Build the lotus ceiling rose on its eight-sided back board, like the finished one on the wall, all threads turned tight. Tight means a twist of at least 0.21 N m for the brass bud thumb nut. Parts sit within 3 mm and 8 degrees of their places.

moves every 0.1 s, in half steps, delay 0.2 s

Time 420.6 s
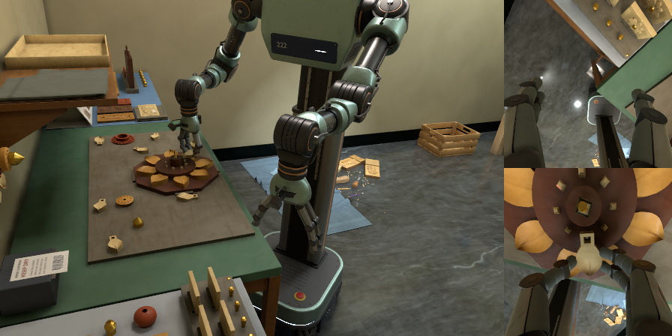C528 R449662575504600503433500574030t500476645i512524647m488523647e472600650 L524635425500600500414500550126t500575645i512426647m488426647e565579493

R502504502507500493500
R504504503
hold
R502498500500500500500
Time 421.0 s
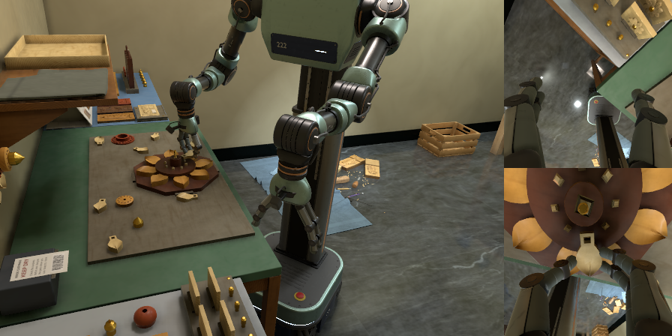C528 R449662575509599508433500574030t500476645i512524647m488523647e471602646 L524635425500600500414500550126t500575645i512426647m488426647e565579493

R502498500
hold
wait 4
R500502500
R500504500
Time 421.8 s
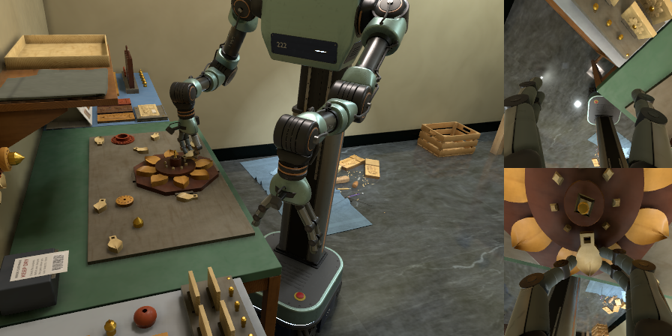C528 R449663575510599508433500574030t500476645i512524647m488523647e471603646 L524635425500600500414500550126t500575645i512426647m488426647e565579493

R500506500
R502508500
R502508502
R502508502
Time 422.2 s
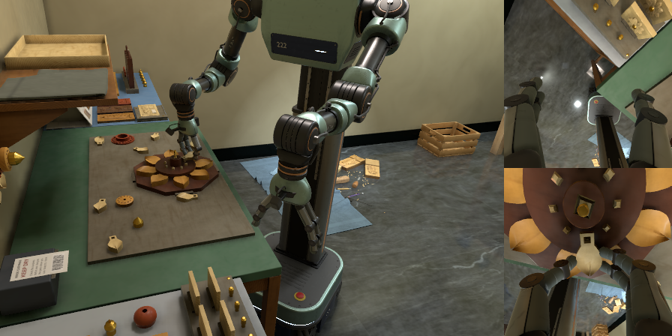C528 R449664575510599508433500574030t500476645i512524647m488523647e472603645 L524635425500600500414500550126t500575645i512426647m488426647e565579493

R502508502
R502506500500498500500
R502506500t500512497m500492498
Rt500513496i500489497m500491497
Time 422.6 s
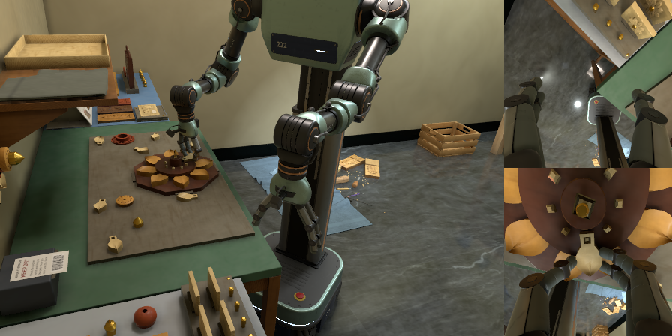C528 R449666575509599508433500574030t500476645i512524646m488523647e473604645 L524635425500600500414500550126t500575645i512426647m488426647e565579493

Rt500515495i500488497m500490497
hold
R500498500500500500500
hold
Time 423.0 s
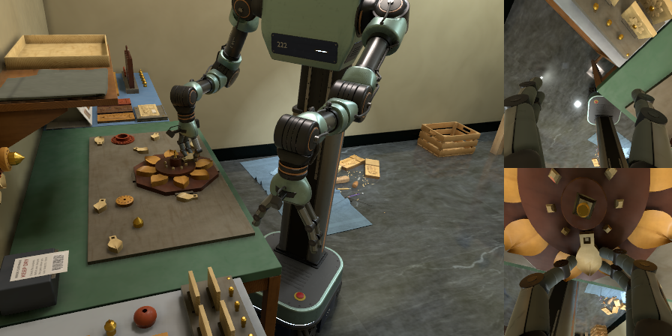C528 R449666575509599509432500573030t500476645i512524645m488522646e473604644 L525635425500600500414500550126t500575645i512426647m488426647e565579493

hold
hold
R502498502
hold
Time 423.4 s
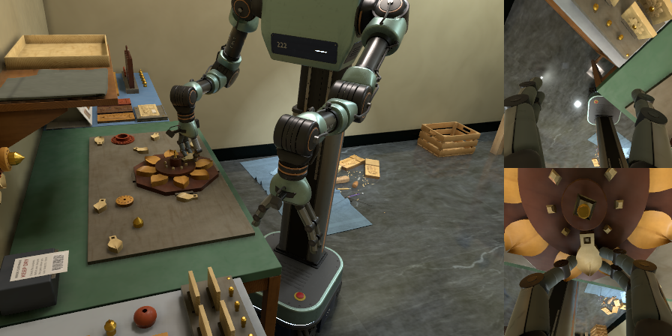C528 R449666575509599509432499573030t500476645i512524646m488522646e473604644 L524635425500600500414500550126t500575645i512426647m488426647e565579493

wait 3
R502502500t500507498i500494499m500495499
R502506500498500498500t500499500i500499500m500499500
Rt500498500i500502500m500502500
R502504502t500498500i500503500m500503500
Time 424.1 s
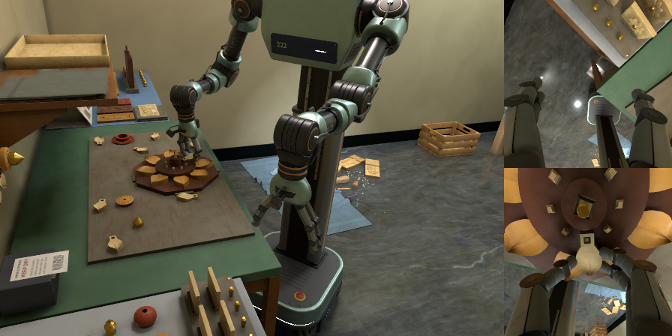C528 R449666575509599509432499573030t500476645i512524646m488523647e473604644 L524635425500600500414500550126t500575645i512426647m488426647e565579493

R502496502t500498500i500504501m500503500
R502486502
R500474502m500502500
R500468502t500499500m500502500
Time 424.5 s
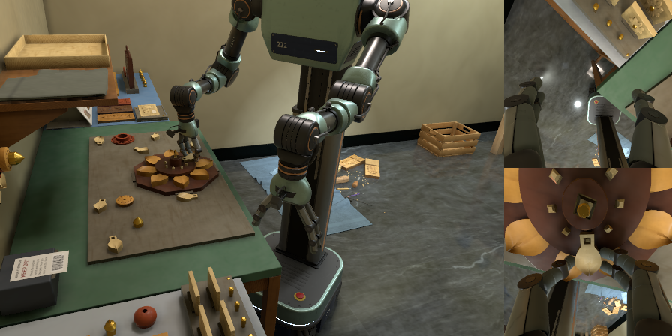C528 R449666575509599508432500573036t500473645i512526645m488525647e473604645 L524635425500600500414500550126t500575645i512426647m488426647e565579493

R502478502t500499500m500502500
hold
R502498500t500499500
hold
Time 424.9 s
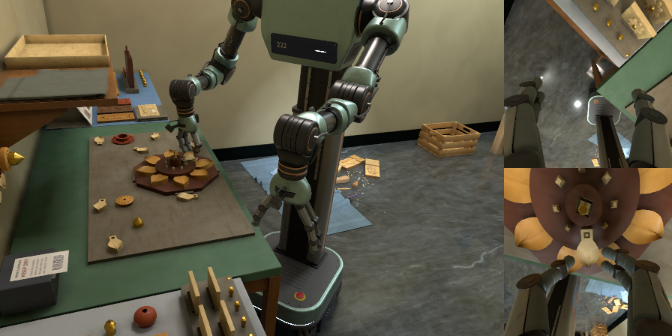C528 R449661575510599508432501573039t500472645i512528646m488527647e469602646 L524635425500600500414500550126t500575645i512426647m488426647e565579493

hold
hold
R507488493500494502500t500491500i500509500m500509500
R515480478500484502500t500483500i500517500m500517500
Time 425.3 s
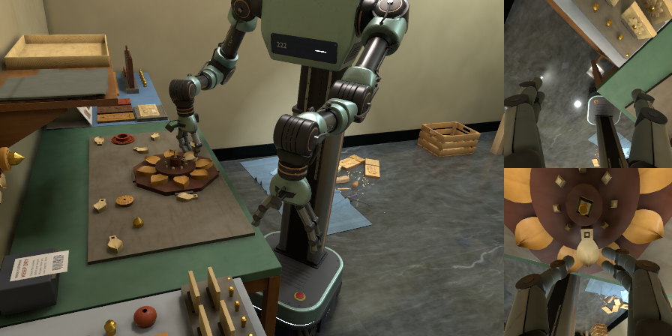C528 R449661575510599508432501573040t500471645i512528646m488528647e469602646 L524635425500600500414500550126t500575645i512426647m488426647e565579493

R529478450497468504500t500482500i500519500m500519500
R541482423497452506500i500513500
R544490401495440505500t500494500
R540500386494432503500
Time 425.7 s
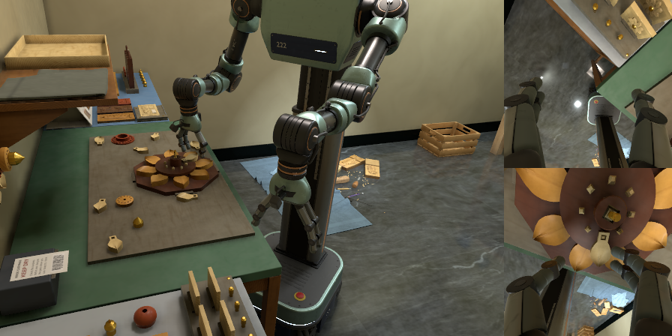C528 R453657568507599508420500561072t500455645i512544647m488544647e476607639 L524635425500600500414500550126t500575645i512426647m488426647e565579493

R521514380494426503500
R500524373492422503500
R484530383492428501500
R477532402492440499500
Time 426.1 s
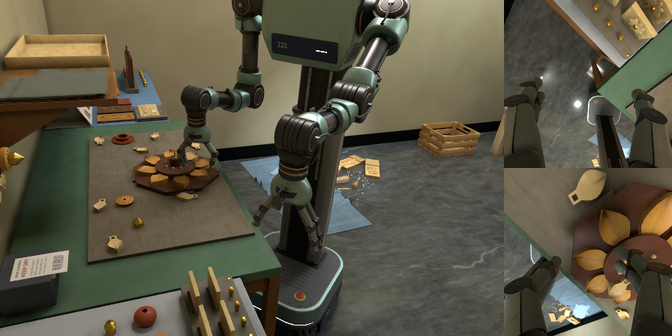C528 R459659542501600505401500513079t500451645i512547647m488548647e498615610 L525635424500600500414500550126t500575645i512426647m488426647e565579493

R479532432492460499500
R488528470494480501500
R497524494498492502500
R500518502
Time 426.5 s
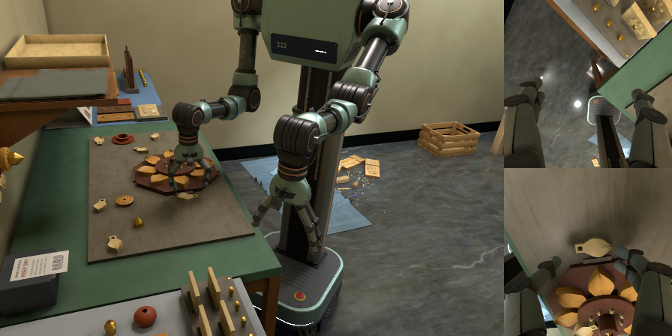C528 R455666523500600501403500474080t500451645i512548647m488548647e495613592 L524635424500600500414500550126t500575645i512426647m488426647e565580493

R500510502
hold
hold
hold
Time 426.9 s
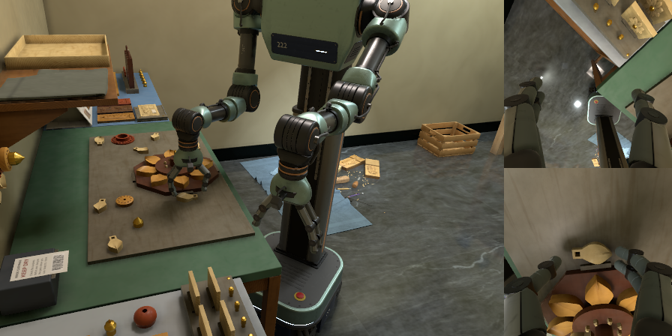C528 R455669522500600500404500472080t500451645i512548647m488548647e495612591 L525635425500600500414500550126t500575645i512426647m488426647e565580494

hold
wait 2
R498504502
R494510501498502500500
R496516501
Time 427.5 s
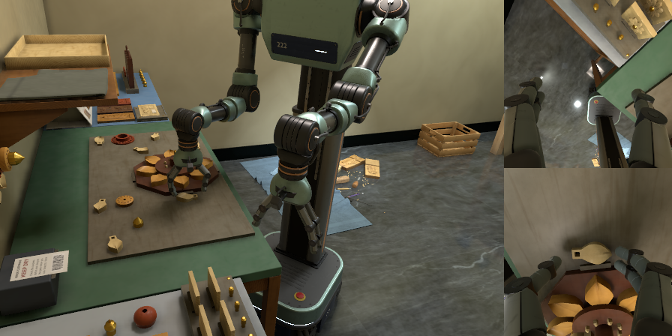C528 R455670522500600500404500473080t500451645i512548647m488548647e495613592 L524635425500600500414500550126t500575645i512426647m488426647e565580493

R498520502
R500518502
R500512500
R502506500
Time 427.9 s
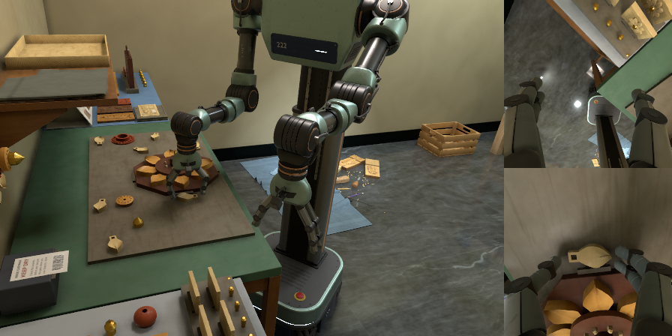C528 R454673522500600500404500473080t500451645i512548647m488548647e493613592 L524635424500600500414500550126t500575645i512426647m488426647e565580493

R502502502
hold
hold
Rt500505500i500496500m500496500
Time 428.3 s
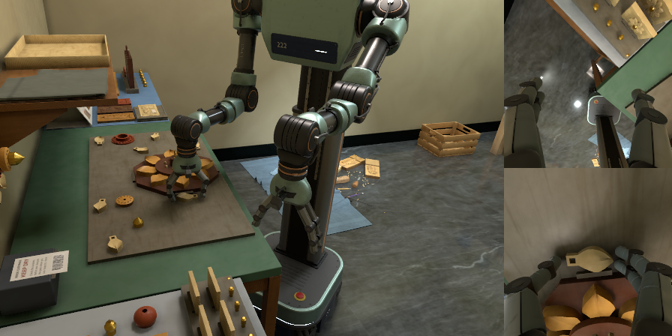C528 R454675522500600500404500473080t500451645i512548647m488548647e493613592 L524635424500600500414500550126t500575645i512426647m488426647e565580493

Rt500513500i500488500m500489500
R500498502500500498500i500488500m500489500
R500498500t500499500i500498500m500499500
R499496494t500503500i500496500m500495500
R496496485t500508499i500493499m500492499
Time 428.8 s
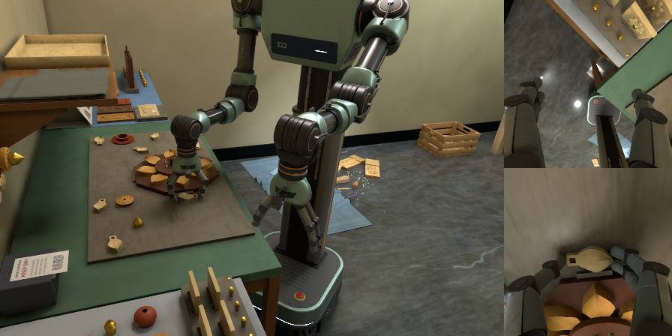C528 R454675522500600500404500473062t500461646i512539647m488541647e493613592 L524635424500600500414500550126t500575645i512426647m488426647e565580493

R491496477t500513498i500489499m500489499
R490498472
R491500477t500512498i500491499m500490499
R494500485
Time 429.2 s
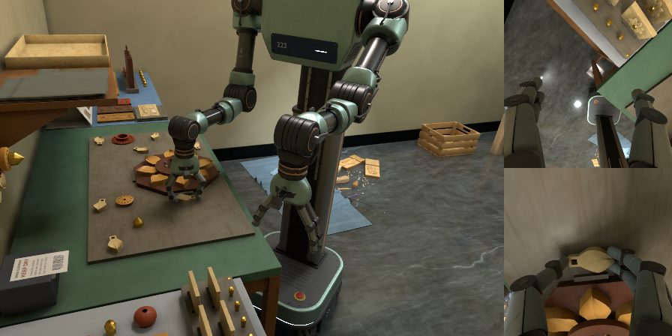C528 R453675519501600500404501473056t500463645i512535646m488537647e491612589 L524635425500600500414500550126t500575645i512426647m488426647e565580493

Rt500511498
R500500500t500510498i500493499m500491499
Rt500509499i500494499m500492499
hold
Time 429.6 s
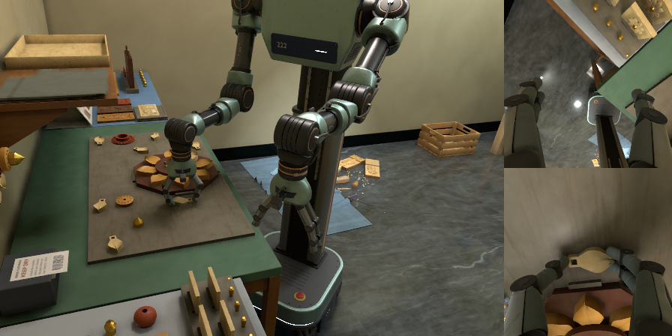C528 R451675515501600500404501473055t500463645i512534646m488537647e489610585 L524635425500600500414500550126t500575645i512426647m488426647e565580493

Rt500507499i500496499m500494499
R500500500500500502500t500502500i500498500m500498500
Rt500499500i500501500m500501500
Rt500498500i500502500m500502500
R502498500t500497500i500504500m500504500
R502490502t500496500i500505500m500505500
R502482502t500490500i500512500m500511500
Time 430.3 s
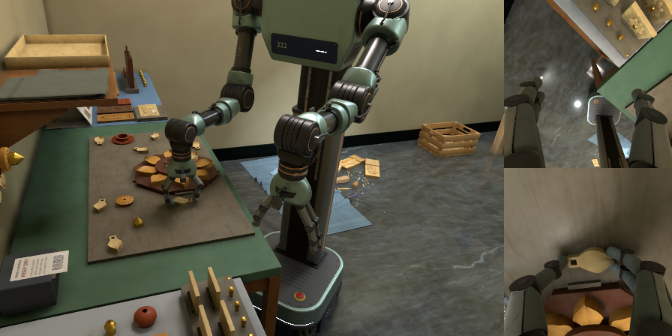C528 R451675515500600500404500473059t500461645i512535646m488538647e489610585 L525635425500600500414500550126t500575645i512426647m488426647e565580493

R502474502t500492500m500508500
R502470502
R502478502
hold
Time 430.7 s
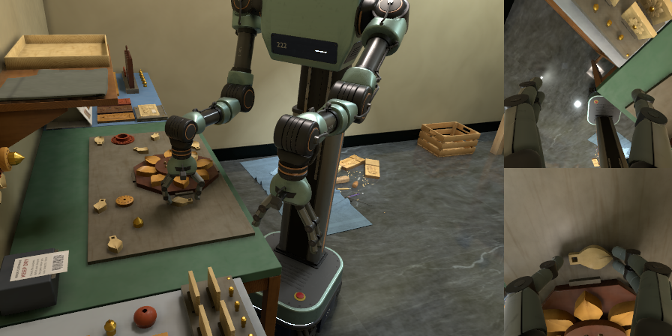C528 R451672515500600500404500473076t500453646i512545647m488547647e490610585 L524635424500600500414500550126t500575645i512426647m488426647e565580493

hold
hold
hold
R500496502500490500500t500505500i500495500m500496500
R500492502500478500500t500513500i500488500m500488500
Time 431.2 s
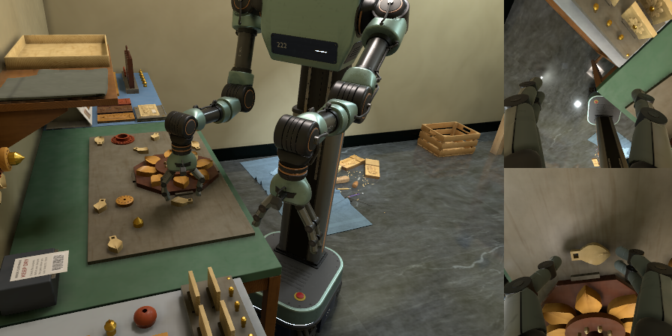C528 R451670515500600500404500473080t500451645i512548646m488548647e490610585 L524635424500600500414500550126t500575645i512426647m488426647e565580493

R498490502500450500500i500488500m500488500
R496490501500422500500t500511500i500488500m500488500
R496490501500404500500t500501500i500498500m500498500
R496490499500392500500t500505499i500495499m500496499
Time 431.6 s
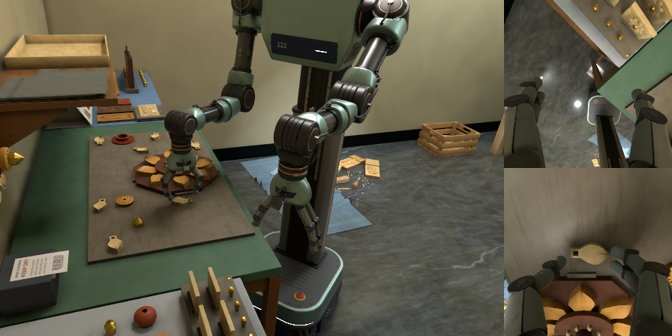C528 R451669515500600500411500455061t500461646i512539646m488539647e490610585 L524635424500600500414500550126t500575645i512426647m488426647e565580493

R496494499500390500500t500501500i500499500m500499500
R496498501500390500500t500505500i500496500m500496500
R496500501500406500500t500502500
R496502501500424502500t500503500
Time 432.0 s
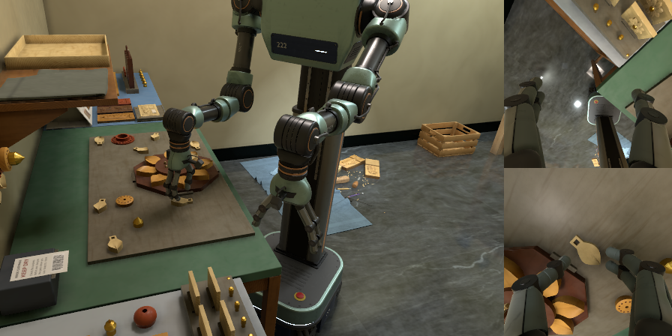C528 R450667515500600500468500405050t500466645i512533646m488534646e489610585 L524635424500600500414500550126t500575645i512426647m488426647e565580493

R498506502500452502500t500507498i500495499m500494499
R500508502500478500500t500499500i500500501m500499500
R500506502500492500500
R500504502t500496501i500502501
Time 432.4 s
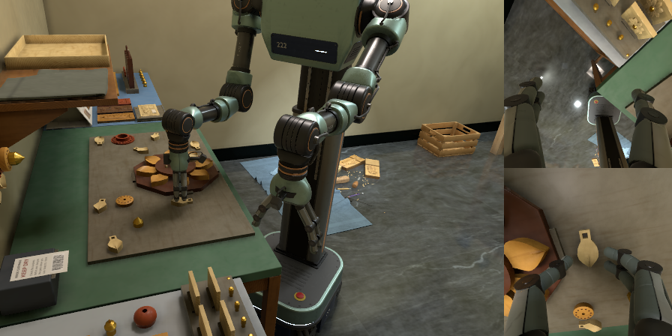C528 R449668515499600500521500402045t500469645i512531646m488531647e488610585 L524635424500600500414500550126t500575645i512426647m488426647e565580493

hold
hold
R502498502
hold
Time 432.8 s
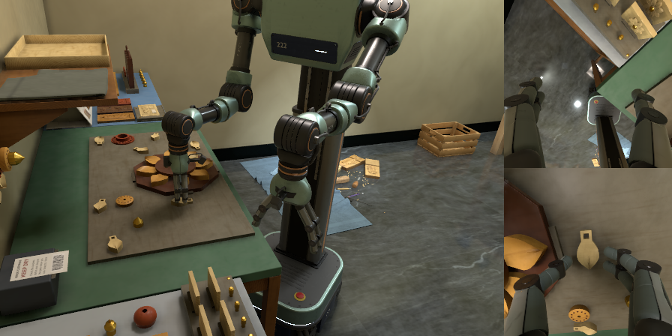C528 R449670515500600500527500404045t500468645i512531647m488530646e488610585 L524635424500600500414500550126t500575645i512426647m488426647e565580493

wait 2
R500504502500496500500t500501500i500499499
R498510502500494498500
R498516502500496498500
R500520502500496500500
R502518502
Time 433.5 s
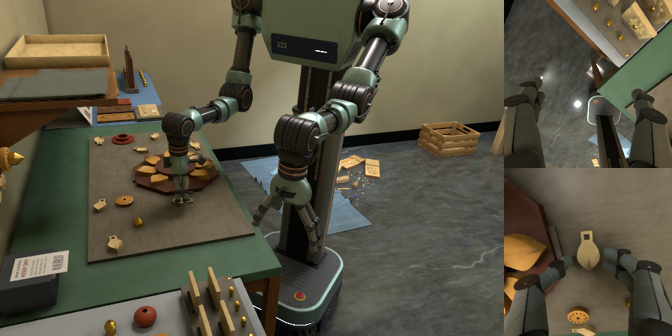C528 R449671515500600500529500404045t500468645i512530646m488530646e488610585 L525635424500600500414500550126t500575645i512426647m488426647e565580493

R502514502
hold
hold
hold
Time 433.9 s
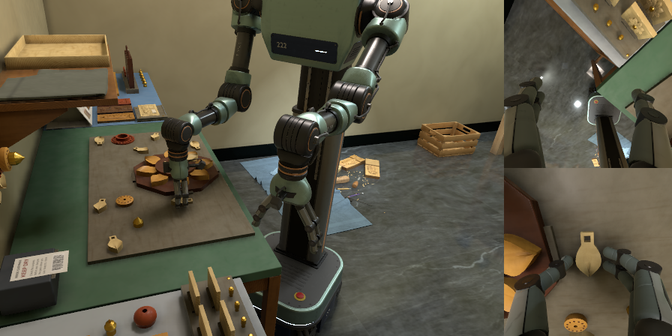C528 R449675515500600500531500405044t500469645i512530646m488530646e487610585 L524635424500600500414500550126t500575645i512426647m488426647e565580493

Rt500508500i500492500m500492500
Rt500512500i500489500m500488500
Rt500511500i500489500m500488500
Rt500503499i500498500m500498499
R502498502t500508497i500495498m500495498
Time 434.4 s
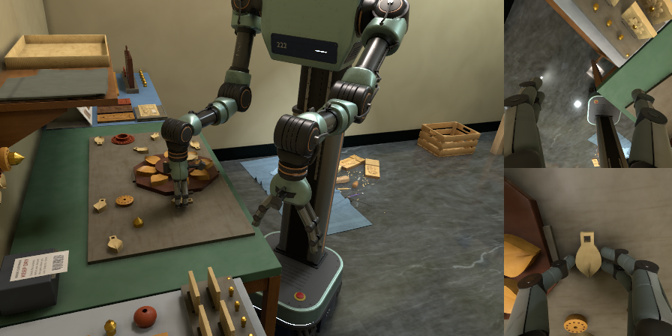C528 R449675515500600500531500405037t500472645i512527646m488527647e487610585 L524635424500600500414500550126t500575645i512426647m488426647e565580493

R502494502t500514494i500490496m500491496
R500482502
R499472504500496500500t500516495i500487497m500488497
R496464512500476500500t500515495
